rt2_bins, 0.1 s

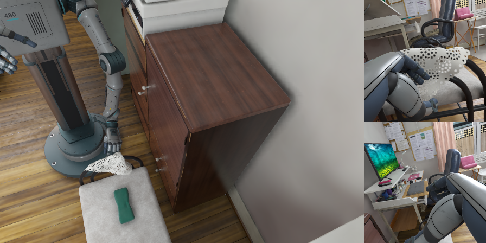R 457 -24 1196, 49 68 -54, 87 -46 21, 93, tips 15 -10 122, 21 103 119, 4 105 123, -13 105 119, -28 101 98. L 455 98 520, 40 -50 -77, -91 -8 -41, 40, tips 15 -21 122, 21 -75 123, 4 -76 123, -13 -76 119, -28 -77 107. Camera 1111 51 1645, -47 36 -80, 50 86 9

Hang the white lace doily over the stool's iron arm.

0 128 128 128 128 128 128 0 128 128 128 128 128 128 128 128 128 128 128 128 128 128 128 122 129 128 128 128 128 133 128 128 128 128 128 128 128 128 128 128 128 128 128 128 128
